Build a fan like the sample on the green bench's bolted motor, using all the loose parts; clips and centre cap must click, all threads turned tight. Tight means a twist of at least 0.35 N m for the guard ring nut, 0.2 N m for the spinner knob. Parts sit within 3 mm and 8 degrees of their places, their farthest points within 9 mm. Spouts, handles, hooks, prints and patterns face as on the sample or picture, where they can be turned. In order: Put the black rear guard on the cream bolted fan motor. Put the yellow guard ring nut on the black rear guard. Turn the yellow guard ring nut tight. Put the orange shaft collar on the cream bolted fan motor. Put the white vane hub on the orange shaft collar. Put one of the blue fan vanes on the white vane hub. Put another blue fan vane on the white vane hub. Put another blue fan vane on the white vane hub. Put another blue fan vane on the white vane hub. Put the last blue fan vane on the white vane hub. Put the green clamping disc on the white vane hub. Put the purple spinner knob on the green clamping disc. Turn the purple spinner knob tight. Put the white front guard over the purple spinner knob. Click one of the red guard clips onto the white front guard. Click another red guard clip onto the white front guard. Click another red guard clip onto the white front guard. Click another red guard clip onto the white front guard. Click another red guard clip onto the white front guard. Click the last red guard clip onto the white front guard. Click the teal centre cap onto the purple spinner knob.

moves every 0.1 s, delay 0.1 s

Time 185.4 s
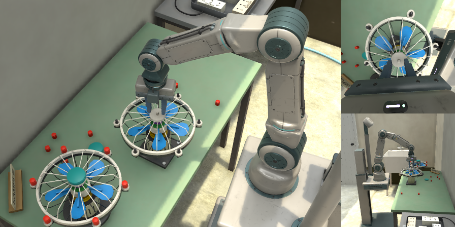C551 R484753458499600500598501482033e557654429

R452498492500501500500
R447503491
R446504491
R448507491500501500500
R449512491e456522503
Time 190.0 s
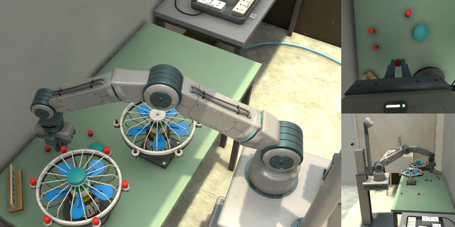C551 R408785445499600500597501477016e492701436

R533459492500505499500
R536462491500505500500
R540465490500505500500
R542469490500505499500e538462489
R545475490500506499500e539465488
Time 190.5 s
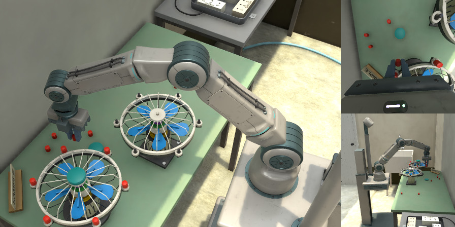C551 R424763441499600500595501469016e509679433

R547481488499507499500
R550486488500507499500
R551491488500507499500
R551497487500507500500
R550502488500507500500
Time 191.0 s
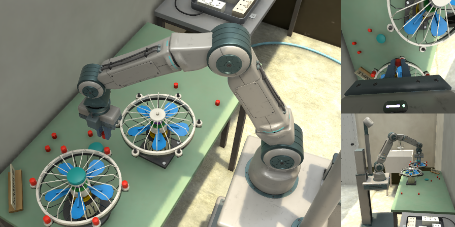C551 R450754435499600501591501458016e532662428

R543509490500505499500
R532514492499504499500
R517516496
R506513499500501500500
R501508500
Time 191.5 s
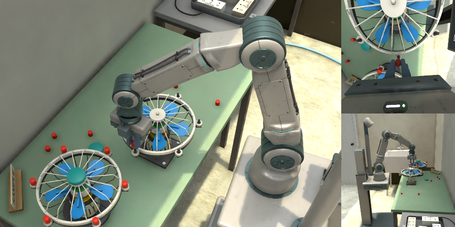C551 R469759430500600500587500450016e546656425

hold
hold
hold
hold
hold
R500503500
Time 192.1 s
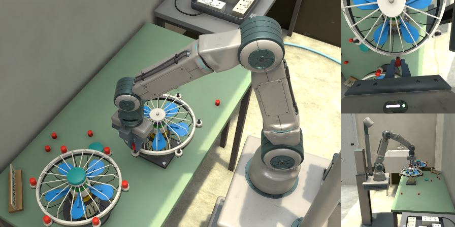C551 R469761430500600500587500450016e545656425

R499506500
R500509500
R500510500
R500512500
R500513500
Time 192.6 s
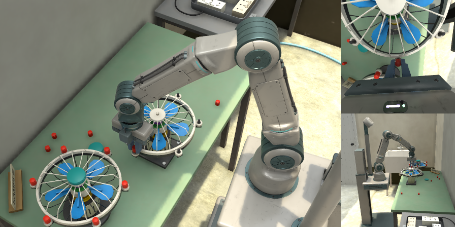C551 R469764430499600500587501450016e543657425

R501512500
R500515501
hold
hold
R500511500
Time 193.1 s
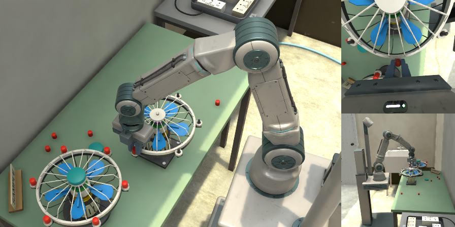C551 R469766430499600500587501450016e542657425

R500507500
R500503500
R500499501
R500498501
hold
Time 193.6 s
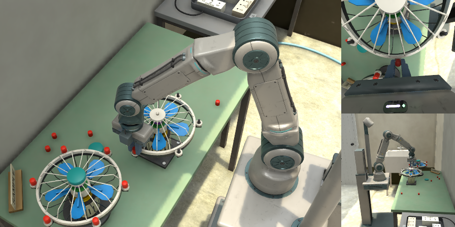C551 R469766430500600500587500450016e542657425

hold
R500499501500500500510
R500500501
hold
hold
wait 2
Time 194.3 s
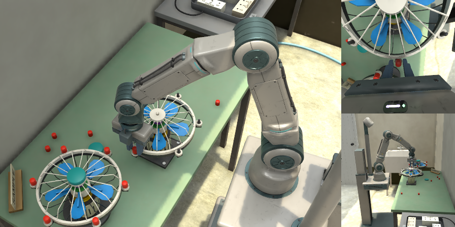C551 R469766430499600500587501450026e542657425

R500495499
R500488500
R500476500
R497469503500500500508
R486472514500501500500
R473482527
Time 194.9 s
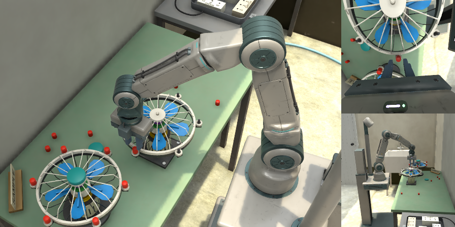C551 R469757430499600500587501450034e546656425

R465492535
R462498537500501500500
R462503537
R463508537500501500500
R466517534500501500500
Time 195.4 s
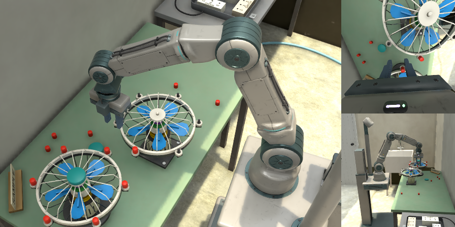C551 R451752447500600500586500448034e532662431

R469527531
R473536526501501501500
R476541523
R479544520500501501500
R481546519500501500500e472530511
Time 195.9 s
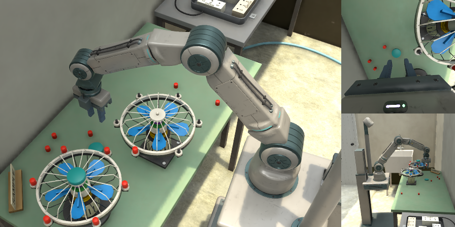C551 R436767463500600500585500447034e515675440

R481546519e473532510
R481545517
R484541516500501501500
R488535513
R493525507
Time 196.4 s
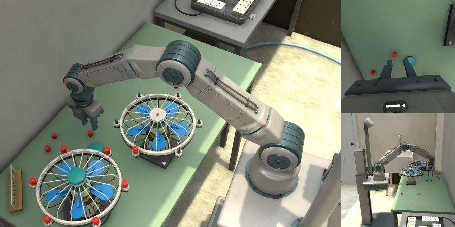C551 R426791472500600500584500446034e501692447

R497516502
R499507500
hold
hold
hold
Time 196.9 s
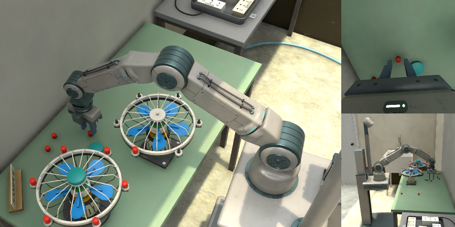C551 R424799474499600500584501445034e498698448

R501503500
R500506500
R500509500
R500510500
R500509500
R500507501
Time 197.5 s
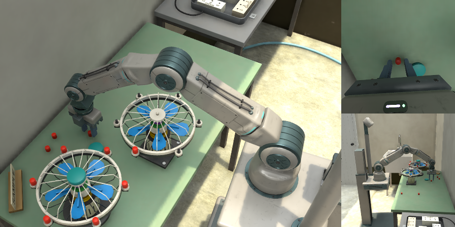C551 R424802474499600500584501445034e497699449

R500504500
hold
hold
R500500500500500500466
hold
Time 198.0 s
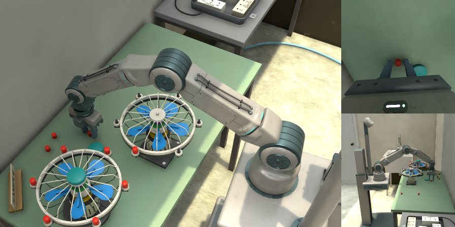C551 R424804474499600500584501445034e496700449

hold
hold
R500499500
R501495500
R502488501
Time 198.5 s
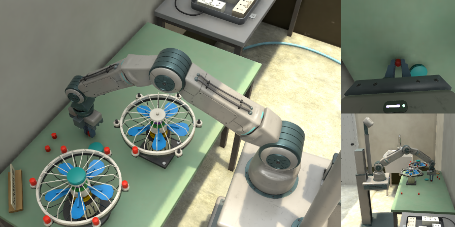C551 R424804474499600500584501445015e496700449

R508477502
R515468503
R523461503
R529458504500499499500
R532457505
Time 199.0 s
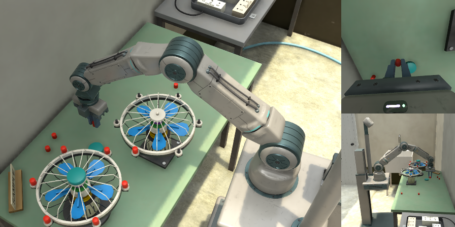C551 R432789475499600500584501446015e503690448

R533457506
R532457505
R532457505500499500500
R533458505
R535459506
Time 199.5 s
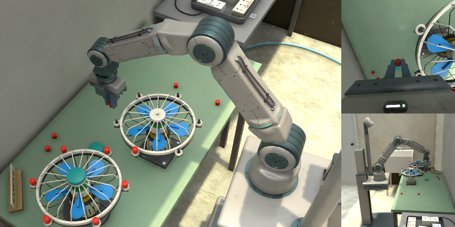C551 R449766478499600500585501447015e521672446

R539464507
R543471507500499499500
R548481508
R551490508500499499500
R553496509
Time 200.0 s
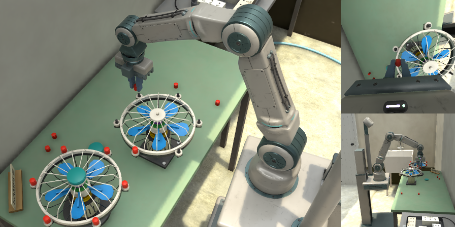C551 R471751481500600501585501448015e540660441

R553499509500499500500
R553502509
R551505508500499500500
R538515506
R523524504
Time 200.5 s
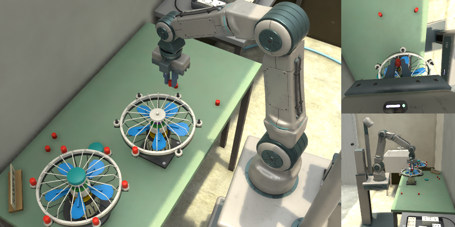C551 R498752486499600501586501449015e558654435

R509523502
R502516500
R500508500
hold
hold
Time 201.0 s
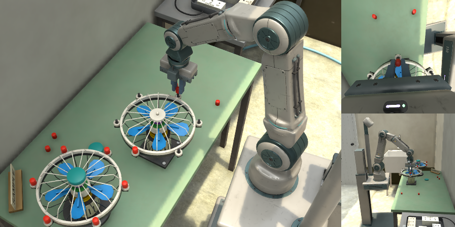C551 R502761486500600501586501449015e557654436

hold
R500503500
R500506500
R500509499
R500510499
R500511500
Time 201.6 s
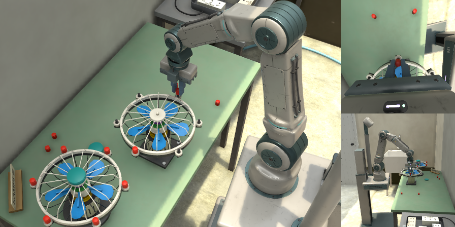C551 R502763486500600501586501449015e556655437

R500512500
R500512500
R500515500
R500516500
R500514500
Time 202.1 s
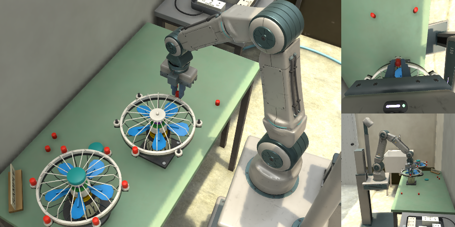C551 R502766486499600501586502449015e555655438

R500511500
R500507500
R500502500
R500499500
R500498500
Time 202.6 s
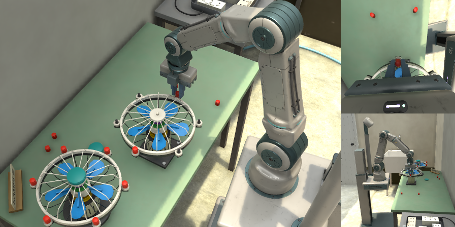C551 R502766486500600501586501449015e555655438

hold
hold
R500499500500499500510
R500500500
hold
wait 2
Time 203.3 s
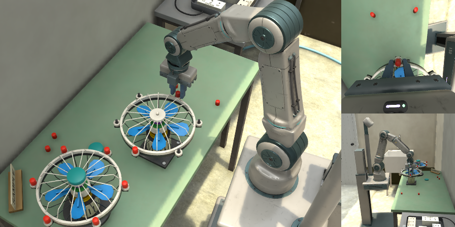C551 R502766486500600500587501450025e555655438

hold
R500494500
R500488502500501500500
R500482511500504500500
R500483522500508500508
R499497536500513500500
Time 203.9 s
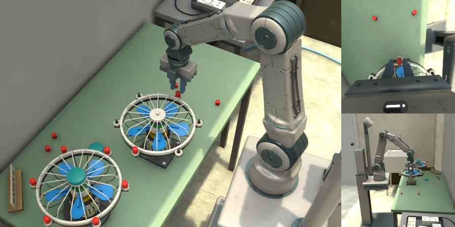C551 R502761488500600501585501448025e556655437

R499515544500516500500
R499529546500516500500
R499536543500515500500e470519532
R499539540500514500500
R498541538500514500500
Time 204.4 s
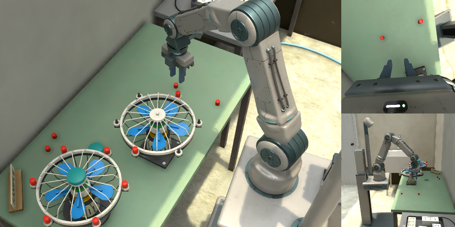C551 R502771511500600500567500426033e546661450

R499541538501514500500
R500540536501513500500
R500538532501511500500
R500534527501509500500
R500525516500506501500
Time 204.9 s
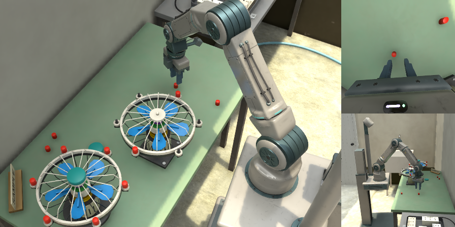C551 R502793530501600500549500413033e533675468

R499516506
R500508500
hold
hold
hold
R500503500
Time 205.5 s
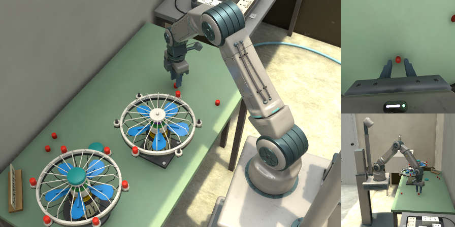C551 R502799532500600500545500411033e531680474

R500506500
R500509500
R500510500
R500509500
R500507500
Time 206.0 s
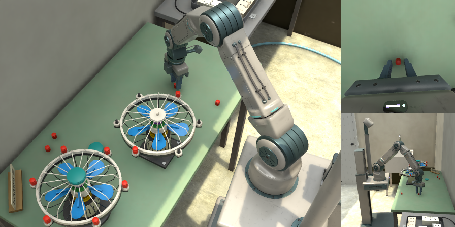C551 R502802532500600500545500411033e530682475

R500504500
hold
hold
R500500499500500500466
hold
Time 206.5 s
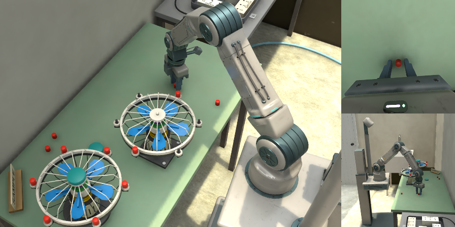C551 R502804532500600500545500411033e530683476

hold
hold
R500497500
R500491500
R501482495500501500500
R503472486500503500500
